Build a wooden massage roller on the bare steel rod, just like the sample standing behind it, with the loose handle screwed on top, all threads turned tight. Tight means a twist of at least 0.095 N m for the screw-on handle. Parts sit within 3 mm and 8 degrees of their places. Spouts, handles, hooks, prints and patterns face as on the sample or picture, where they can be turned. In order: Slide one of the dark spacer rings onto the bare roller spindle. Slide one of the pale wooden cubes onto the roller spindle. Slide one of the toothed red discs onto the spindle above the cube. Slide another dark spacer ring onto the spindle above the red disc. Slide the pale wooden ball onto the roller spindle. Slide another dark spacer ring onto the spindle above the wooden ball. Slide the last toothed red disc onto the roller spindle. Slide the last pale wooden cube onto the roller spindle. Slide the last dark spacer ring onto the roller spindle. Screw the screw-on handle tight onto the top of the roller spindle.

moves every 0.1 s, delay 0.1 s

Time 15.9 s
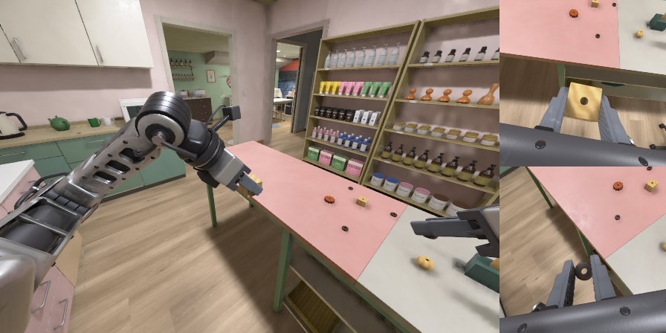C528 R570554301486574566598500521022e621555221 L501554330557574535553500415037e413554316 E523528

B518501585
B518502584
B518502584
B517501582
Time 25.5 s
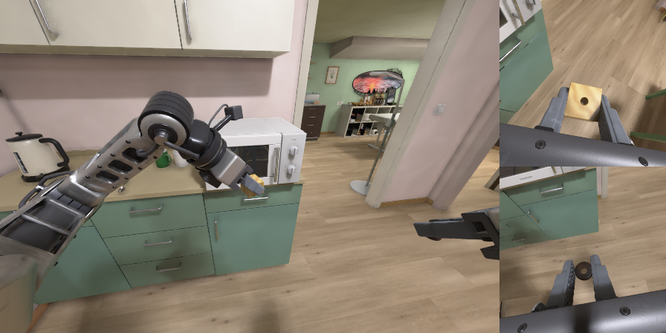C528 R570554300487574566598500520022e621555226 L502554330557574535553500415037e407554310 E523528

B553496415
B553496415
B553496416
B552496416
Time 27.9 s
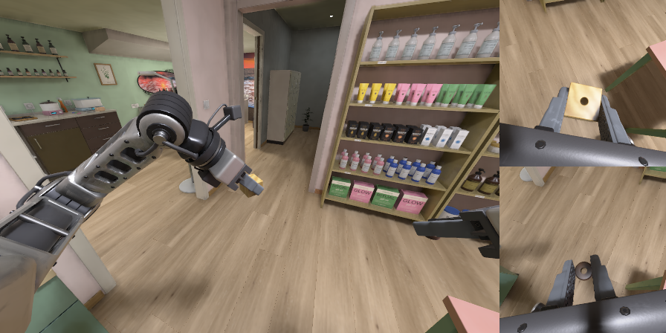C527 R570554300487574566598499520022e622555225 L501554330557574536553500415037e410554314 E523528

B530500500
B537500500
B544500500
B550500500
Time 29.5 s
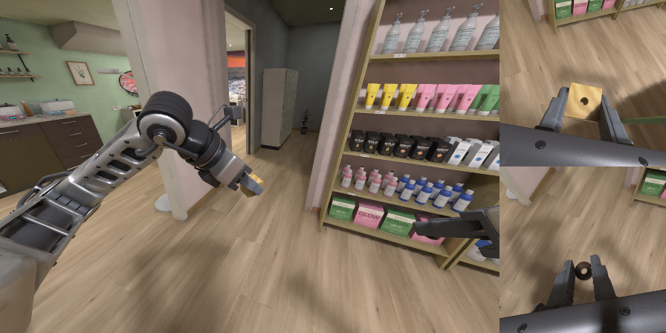C528 R570554300487574566598500520022e620555222 L501554330557574535553500415037e409554311 E523528

B558500500
B552500500
B546500500
B540500500
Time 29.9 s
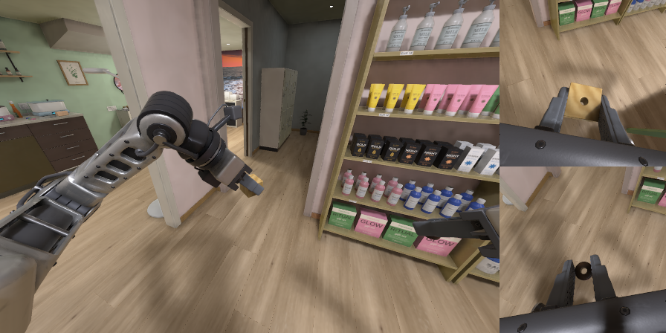C528 R570554300487574565598500520022e621555223 L501554330557574535553500415037e409554312 E523528

B533500500
B526500500
B518500500
B510500500
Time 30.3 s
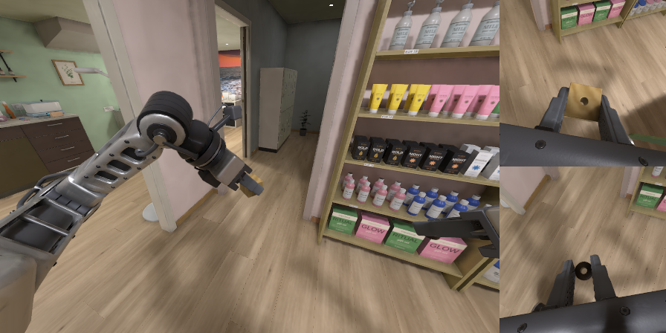C528 R570554300487574566598500520022e621555224 L501554330557574535553500415037e410554313 E523528

B504500499
B503500495
B507500489
B512500481
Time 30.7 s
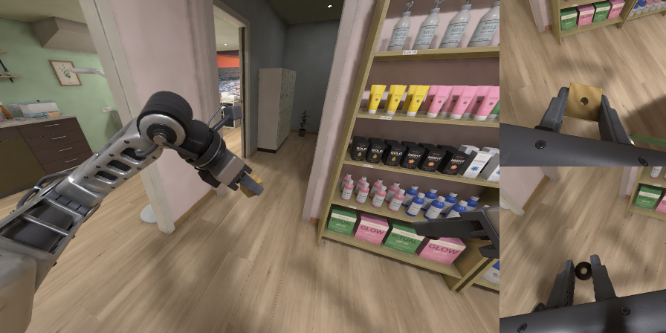C527 R570554300487574566598500520022e622555226 L501554330557574536553500415037e410554314 E523528

B517500474
R501501500 B521500468
L501500500 B525499462
B529499455
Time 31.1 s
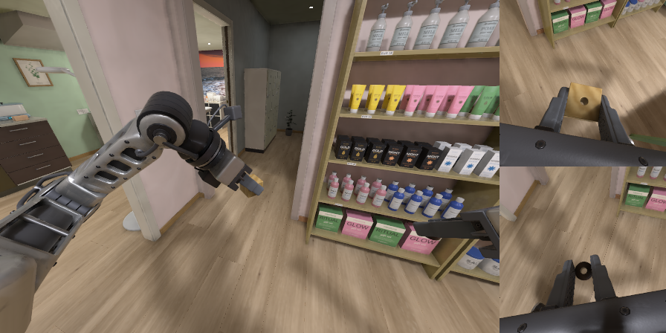C528 R570554300487574566598500520022e621555226 L501554330557574536553500415037e409554312 E523528

B532498449
B535498444
B539498439
R501500500 L501500500 B542498435
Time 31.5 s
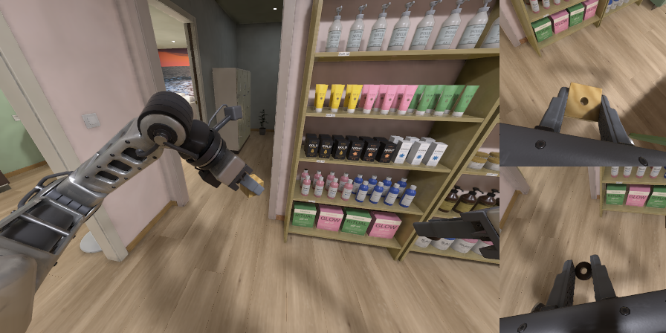C528 R570554300487574566598500520022e621555226 L502554330557574535553500415037e408554311 E523528

B544497430
B546497426
R501500499 B549496423
B551496421
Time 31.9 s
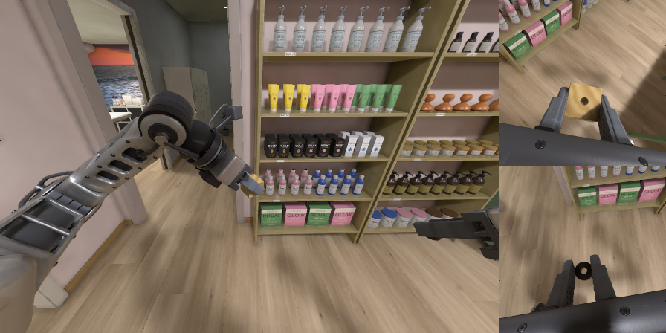C528 R570554300487574566598500520022e621555226 L502554330557574535553500415037e407554310 E523528

B552496419
B552496417
B553496415
B554496415
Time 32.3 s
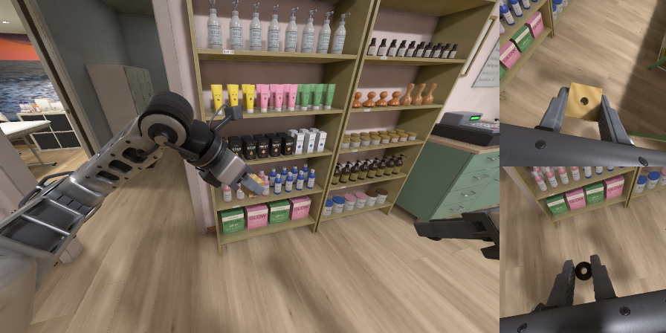C528 R570554300487574566598500520022e621555226 L502554330557574535553500415037e407554309 E523528

L501500500 B554496415
B553496416
B552496417
B551496419
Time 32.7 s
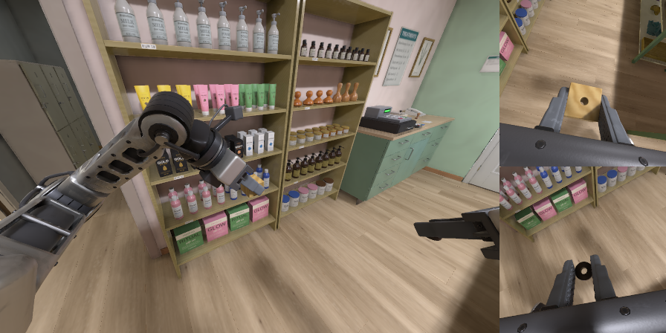C528 R570554300487574566598500520022e621555226 L502554330557574535553500415037e407554309 E523528

B550496421
B548496424
B546497427
B543497431
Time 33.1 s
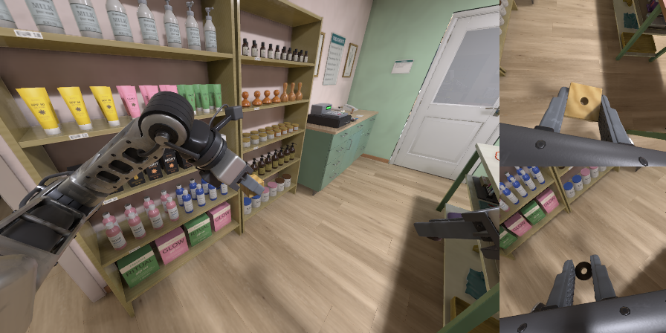C528 R570554300487574566598500520022e621555226 L502554330557574535553500415037e407554310 E523528

B541498436
B538498441
B534498446
B530498451
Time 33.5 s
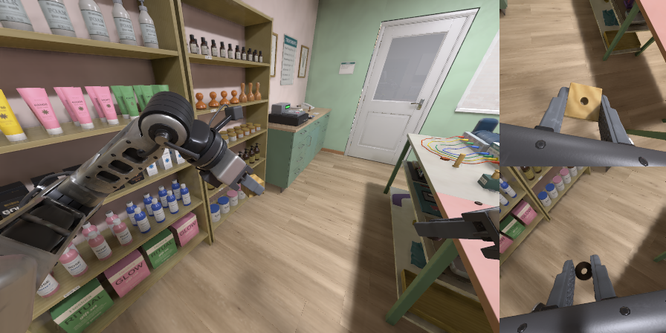C528 R570554300487574566598500520022e621555225 L502554330557574535553500415037e408554311 E523528

L499499499 B527499457
R499500500 B523500463
B519500470
B515500477
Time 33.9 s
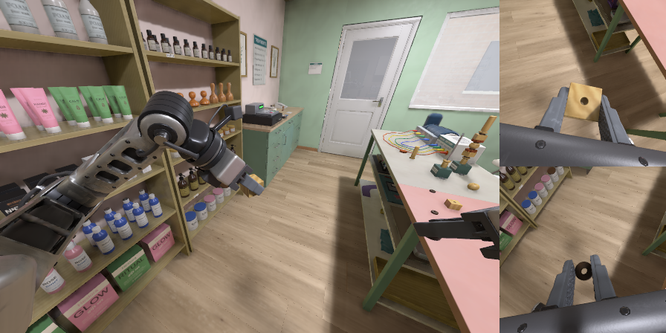C528 R570554300487574566598500520022e621555225 L502554330557574535553500415037e409554312 E523528

B511500483
R499499500 L499500500 B506500490
hold
R499500500
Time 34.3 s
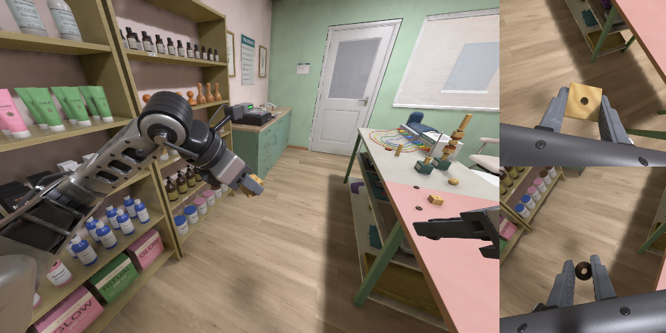C528 R570554300487574566598500520022e622555225 L501554330557574535553500415037e410554314 E523528

hold
L500500500
hold
hold
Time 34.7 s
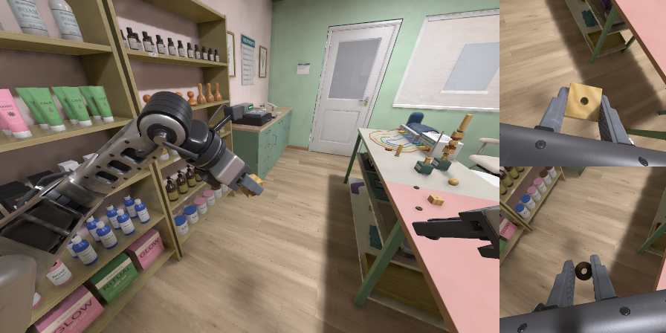C528 R570554300487574566598500520022e622555225 L501554330557574535553500415037e410554314 E523528

hold
B503500500
B507500500
B511500501
B516500501
B520500501
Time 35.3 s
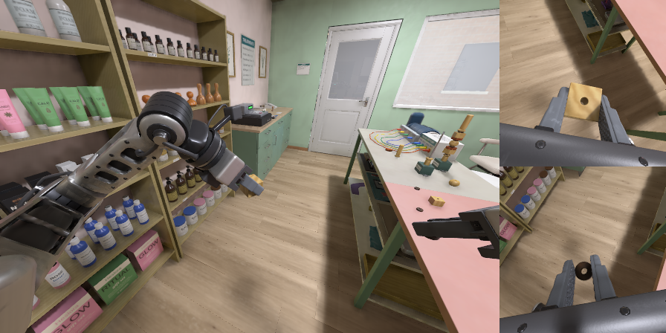C528 R570554300487574566598500520022e622555225 L501554330557574536553500415037e410554315 E523528

B524500500
B528500501
B532500501
B536500501
